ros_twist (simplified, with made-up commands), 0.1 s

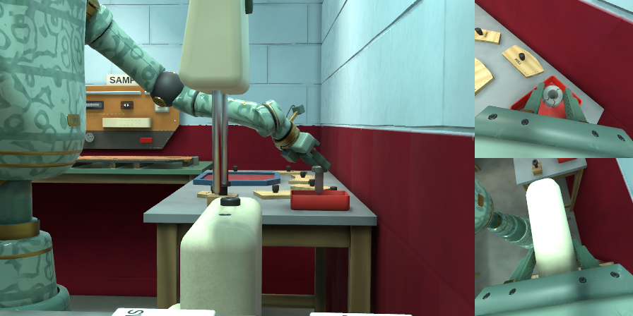R 497 -272 398, -5 50 -87, 100 10 0, 67. L 629 454 114, 61 55 -58, 65 -76 -4, 38. Base. Camera 656 -1175 225, -15 99 -6, 99 15 0

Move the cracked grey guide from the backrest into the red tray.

right_twist: {linear: {x: 0.000, y: 0.000, z: 0.000}, angular: {x: 0.00, y: 0.00, z: 0.00}}
right_gripper: {position: 0.057}
left_twist: {linear: {x: 0.006, y: 0.003, z: -0.088}, angular: {x: 0.05, y: 0.02, z: 0.02}}
left_gripper: {position: 0.028}
cmd_vel: {linear: {x: 0.000, y: 0.000}, angular: {z: 0.00}}
